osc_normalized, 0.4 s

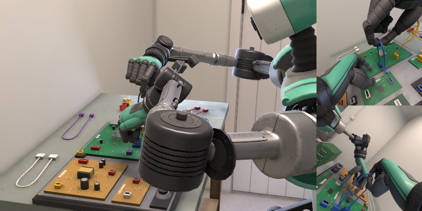R 497 -28 166, 9 67 -74, -10 74 66, 0, tips 17 41 107, 19 51 108, 7 45 62, -10 43 56, -22 42 51. L 487 10 70, -2 -37 -93, -100 8 -1, 19, tips 15 -24 125, 15 -72 126, 6 -43 74, -10 -40 66, -22 -39 60. Base. Camera 177 1005 514, 25 -91 -32, -97 -26 0

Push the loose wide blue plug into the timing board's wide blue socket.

[0.046, 0.029, 0.046, 0.000, 0.000, 0.000, 1.00, 0.000, 0.000, 0.000, 0.000, 0.000, 0.000, 0.000, 0.000, 0.000, 0.000, 0.000, 0.000, 0.000, 0.000, 0.000, 0.002, 0.001, -0.002, 0.000, 0.000, 0.000, 0.61, 0.000, 0.000, 0.000, 0.000, 0.000, 0.000, 0.000, 0.000, 0.000, 0.000, 0.000, 0.000, 0.000, 0.000, 0.000, 0.000, 0.000, 0.000]
